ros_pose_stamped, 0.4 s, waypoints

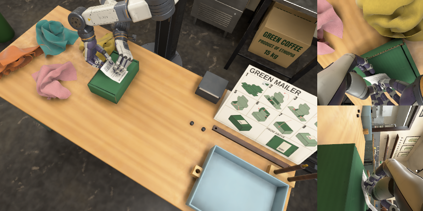R 569 157 88, 79 6 -61, 13 96 27, 0, tips 13 40 123, 21 48 125, 4 50 125, -13 51 121, -28 53 109. L 580 104 110, -12 84 -54, -40 45 80, 25, tips 15 -27 124, 24 -67 125, 6 -67 125, -10 -40 66, -21 -39 60. Base. Camera 930 590 884, -38 -21 -90, -60 80 7
right_pose: {position: {x: 0.5688, y: 0.1568, z: 0.0878}, orientation: {x: 0.117, y: 0.891, z: 0.093, w: 0.429}}
right_gripper: {position: 0.0000}
right_thumb: {thumb_x: 0.0132, thumb_y: 0.0395, thumb_z: 0.1234}
right_index: {index_x: 0.0210, index_y: 0.0480, index_z: 0.1248}
right_middle: {middle_x: 0.0044, middle_y: 0.0496, middle_z: 0.1251}
right_ring: {ring_x: -0.0126, ring_y: 0.0508, ring_z: 0.1215}
right_little: {little_x: -0.0276, little_y: 0.0534, little_z: 0.1095}
left_pose: {position: {x: 0.5801, y: 0.1039, z: 0.1104}, orientation: {x: -0.209, y: 0.851, z: 0.479, w: 0.047}}
left_gripper: {position: 0.0247}
left_thumb: {thumb_x: 0.0151, thumb_y: -0.0272, thumb_z: 0.1241}
left_index: {index_x: 0.0240, index_y: -0.0670, index_z: 0.1251}
left_middle: {middle_x: 0.0062, middle_y: -0.0668, middle_z: 0.1254}
left_ring: {ring_x: -0.0098, ring_y: -0.0401, ring_z: 0.0656}
left_little: {little_x: -0.0215, little_y: -0.0389, little_z: 0.0596}
base: {forward: 0.0000, left: 0.0000, turn_left: 0.000}

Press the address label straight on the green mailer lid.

right_pose: {position: {x: 0.5693, y: 0.1563, z: 0.0816}, orientation: {x: 0.117, y: 0.893, z: 0.089, w: 0.426}}
right_thumb: {thumb_x: 0.0138, thumb_y: 0.0418, thumb_z: 0.1220}
right_index: {index_x: 0.0221, index_y: 0.0499, index_z: 0.1251}
right_middle: {middle_x: 0.0047, middle_y: 0.0493, middle_z: 0.1249}
right_ring: {ring_x: -0.0126, ring_y: 0.0513, ring_z: 0.1215}
left_pose: {position: {x: 0.5815, y: 0.0991, z: 0.1093}, orientation: {x: -0.208, y: 0.851, z: 0.479, w: 0.047}}
left_gripper: {position: 0.0251}
left_thumb: {thumb_x: 0.0152, thumb_y: -0.0273, thumb_z: 0.1241}
left_index: {index_x: 0.0242, index_y: -0.0666, index_z: 0.1250}
left_middle: {middle_x: 0.0062, middle_y: -0.0668, middle_z: 0.1249}
left_ring: {ring_x: -0.0099, ring_y: -0.0403, ring_z: 0.0654}
left_little: {little_x: -0.0210, little_y: -0.0394, little_z: 0.0592}
